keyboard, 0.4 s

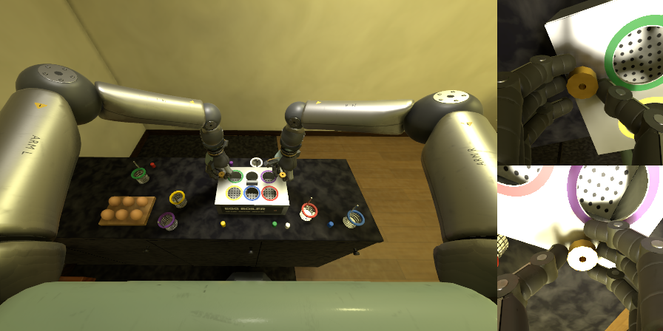R 148 600 419, 1 100 0, -43 0 90, 26, tips 0 -20 144, 23 12 145, 0 23 148, -23 13 145. L -122 600 421, 0 100 -1, 93 0 -38, 26, tips 0 22 145, 23 -13 145, 0 -21 147, -23 -13 145. Base. Head 0 52. Camera 1613, 0 79 62, 100 0 0

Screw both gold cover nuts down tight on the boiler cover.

R> f1 k1 q45 z10 thumb 0 -7 0 index 0 10 1 middle 0 2 -1 ring 0 10 1 L> q45 z13 thumb 0 8 -1 index 0 -10 1 middle 0 -4 0 ring 0 -11 1
